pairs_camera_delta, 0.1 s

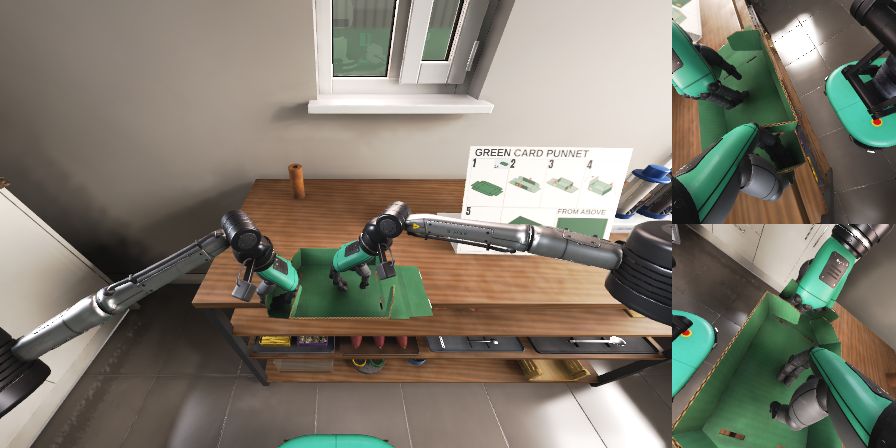R 43 152 561, 19 75 63, -97 5 23, 30, tips 15 24 125, 24 69 126, 6 70 125, -10 40 66, -21 39 59. L -150 183 522, -42 73 54, -88 -19 -43, 1, tips 16 -37 122, 21 -50 120, 5 -56 122, -10 -42 57, -22 -41 52. Base. Head 0 35. Camera 508, 0 -75 -67

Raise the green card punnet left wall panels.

R: position x=+2 y=+11 z=+8 rotation rx=-0.5 ry=+0.7 rz=-0.9 grip=+11 thumb thumb_x=+0 thumb_y=+0 thumb_z=+0 index index_x=+3 index_y=+21 index_z=+1 middle middle_x=+0 middle_y=+0 middle_z=+1 ring ring_x=+0 ring_y=+0 ring_z=-1 little little_x=+0 little_y=+0 little_z=+0 | L: position x=+3 y=-4 z=+1 rotation rx=-0.6 ry=+0.7 rz=-0.7 grip=-1 thumb thumb_x=+4 thumb_y=-28 thumb_z=-13 index index_x=+0 index_y=+5 index_z=-1 middle middle_x=+0 middle_y=+11 middle_z=-4 ring ring_x=-1 ring_y=+0 ring_z=-1 little little_x=+0 little_y=+0 little_z=+0 | base forward=+0 left=+0 turn_left=+0.0
